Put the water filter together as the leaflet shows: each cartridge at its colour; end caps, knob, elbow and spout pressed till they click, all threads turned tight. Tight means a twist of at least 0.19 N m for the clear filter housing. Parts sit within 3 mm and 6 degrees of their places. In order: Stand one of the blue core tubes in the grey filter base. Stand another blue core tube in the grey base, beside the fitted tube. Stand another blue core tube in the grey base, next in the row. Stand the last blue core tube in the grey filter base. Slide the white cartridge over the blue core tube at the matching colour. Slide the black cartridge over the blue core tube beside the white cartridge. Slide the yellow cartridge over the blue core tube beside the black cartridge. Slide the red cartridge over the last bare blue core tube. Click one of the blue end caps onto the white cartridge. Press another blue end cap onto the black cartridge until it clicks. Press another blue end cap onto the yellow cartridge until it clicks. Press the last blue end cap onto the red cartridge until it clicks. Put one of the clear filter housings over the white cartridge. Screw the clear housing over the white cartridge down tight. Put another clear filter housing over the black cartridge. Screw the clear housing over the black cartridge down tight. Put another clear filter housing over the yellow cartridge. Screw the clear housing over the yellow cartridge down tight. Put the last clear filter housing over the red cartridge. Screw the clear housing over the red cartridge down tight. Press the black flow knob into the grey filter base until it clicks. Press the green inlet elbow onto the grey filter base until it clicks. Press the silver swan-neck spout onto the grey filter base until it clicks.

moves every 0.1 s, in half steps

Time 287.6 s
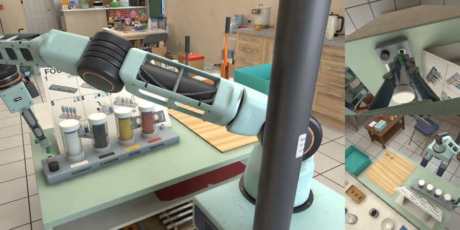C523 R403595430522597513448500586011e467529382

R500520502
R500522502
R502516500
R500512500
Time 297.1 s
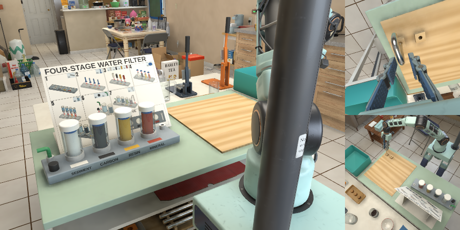C523 R614589505485595527410499455033e561495431

hold
R500498500500498500467
hold
hold
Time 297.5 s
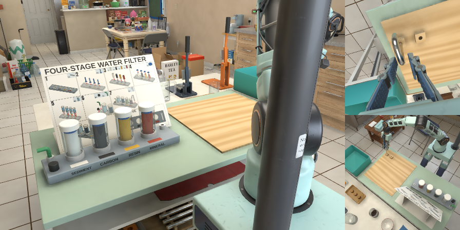C523 R614589505485595527411499455026e561495431

hold
hold
hold
hold
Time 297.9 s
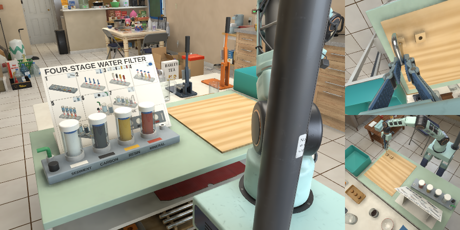C523 R614589505485595527411499455010e561495431

hold
R500488500
R500474500
R498464500
R496464499
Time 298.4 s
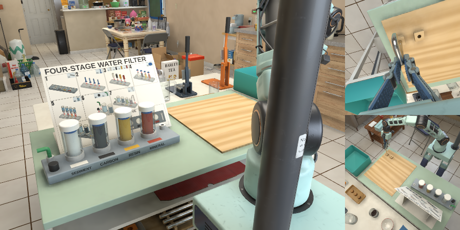C523 R614584505485595527411499455010e561493430

R478466497
R457474489e465478478
R426478482498500500500
R406482479498498500500
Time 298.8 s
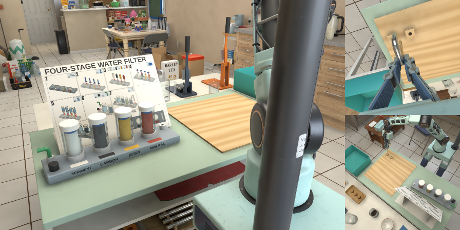C523 R604578503485595528411499455010e554488424

R398486478
R398488476498498500500
R396490476496496499500
R396492476
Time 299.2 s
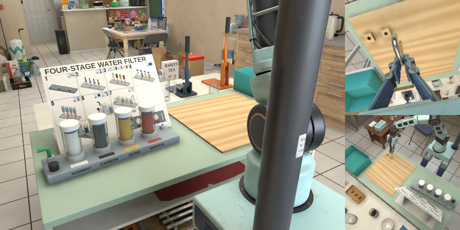C523 R584576498486595527411500454010e544480410

R396492478
R394492476498498502500e476480446
R398494476498496500500
R398496478
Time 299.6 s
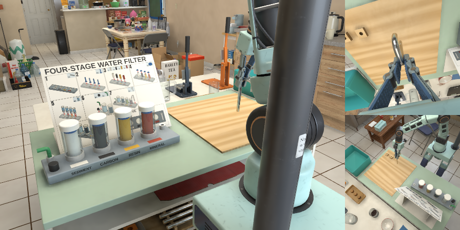C523 R558574493486596525412500452010e540475398

R398496476498498502500
R396496476
R398496476498498500500
R396498476498496500500
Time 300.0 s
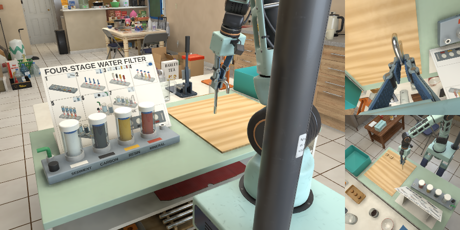C523 R536573487486596524413500451010e539473389

R396498476
R394500476
R398500476498498502500
R398502476498496502500
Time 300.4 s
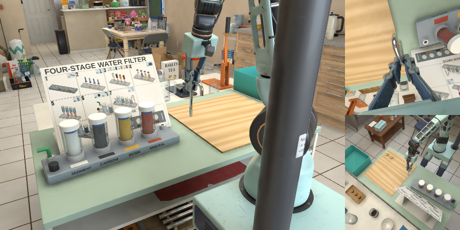C523 R513573482486596523414500449010e537472386

R402504479
R412506480500498500500e466506497
R434510484
R455510489
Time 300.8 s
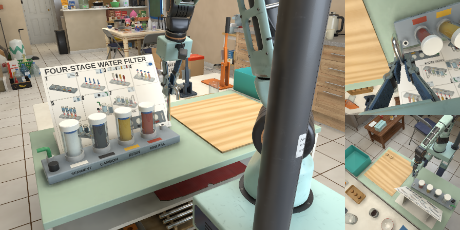C523 R494575478486596523415500448010e531474385

R479506495
hold
R500500500
hold
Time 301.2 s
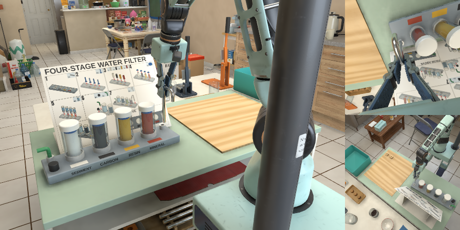C523 R491575477486596523415500448010e530474385

R500500502
R492502511
R487502520498498498500
R489504519
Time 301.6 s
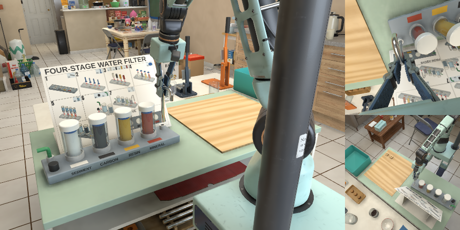C523 R490576479486597522415500447010e527475387

R495506509
R498512502
R500518500
R500520500
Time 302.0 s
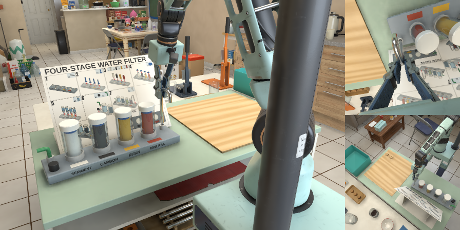C523 R489578481486597522415500447010e525476389

R500516500
R500512500
R500514500
R500514500
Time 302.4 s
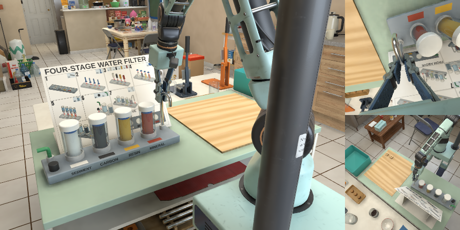C523 R489582481486597522415500447010e523477390

R500512500
hold
hold
R500510502
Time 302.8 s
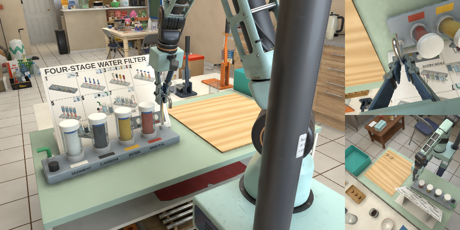C523 R489583481486597522415500447010e523477390

R500516502
R500524502
R500528502
R500530502
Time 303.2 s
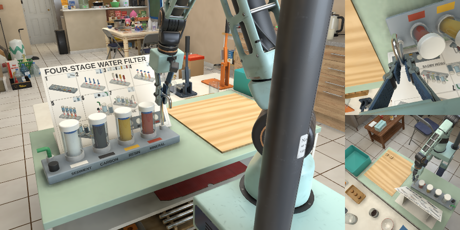C523 R489584481485596522415500447011e522477391

R500528502
hold
hold
R502514500
R502508498
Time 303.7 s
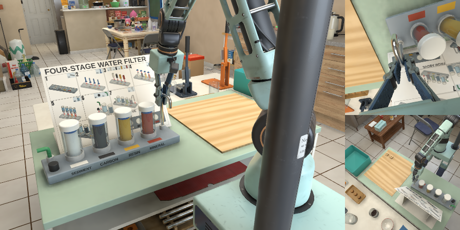C523 R489585481485596523415500447010e522477391

R502502498
R502500498
R502496500
R502492500
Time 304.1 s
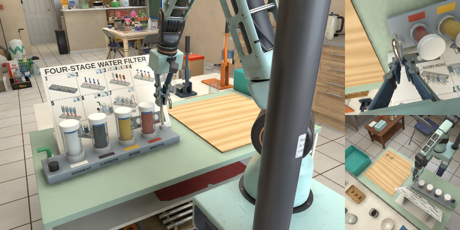C523 R489585481486597522415500447010e523477391

hold
hold
R502496500
R502498500500500500519
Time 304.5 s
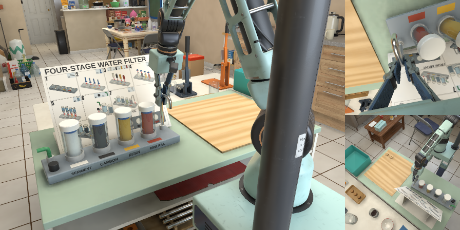C523 R489585481486597522415500447010e522477391

hold
R502496500
hold
hold
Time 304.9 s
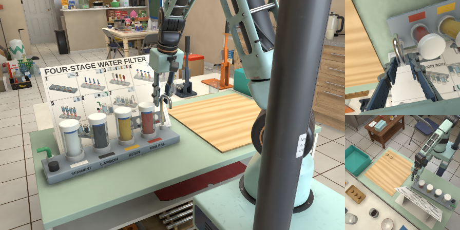C523 R489584481486597522415500447030e523477391

hold
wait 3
R503480496
R505458493500500500533
R511440483
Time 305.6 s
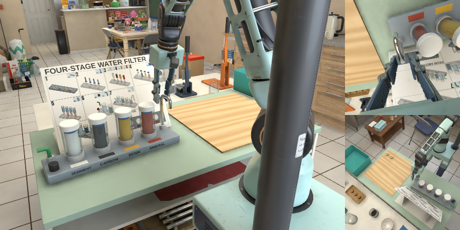C523 R489580480486597522415500447032e525476389

R512430476498500500540
R516428472498500500538
R516434472
R514450476
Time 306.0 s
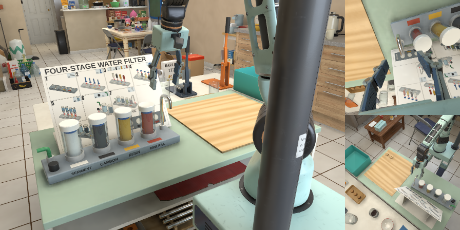C523 R493565474486597521415500447080e536472382

R509466483
R503484492
R500496498
hold
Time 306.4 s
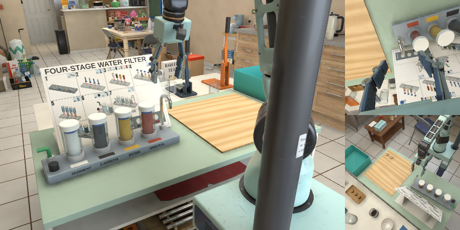C523 R494560472486597521415500447080e540471380

hold
hold
hold
hold
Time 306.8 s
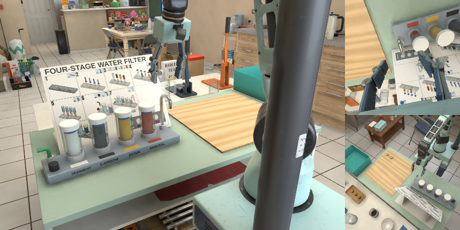C523 R494560472486597521415500447080e540471380

hold
hold
hold
hold
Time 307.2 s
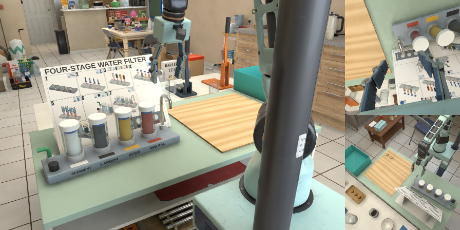C523 R494560472486597521415500447080e540471380

done
